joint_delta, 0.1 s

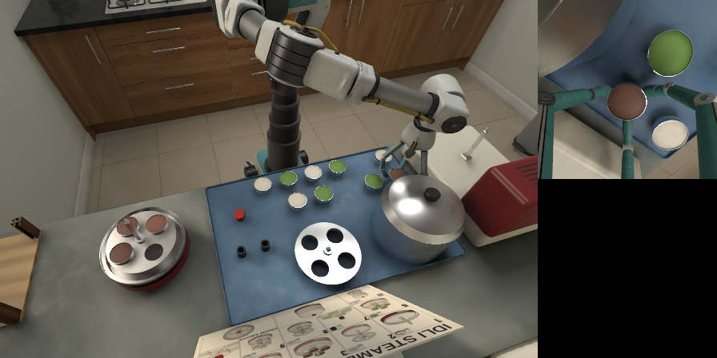R joints 100 1 -113 68 -74 73 59, 542 142 34, 0 0 -100, -100 -8 0, 48, tips 0 -31 199, 26 15 199, -26 16 199. Torso joints 339. Base. Camera 922 -424 734, -58 21 -79, 36 93 -1

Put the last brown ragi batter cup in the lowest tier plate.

R518507511511508513500485t500508498i491494498m510494497 B500500500
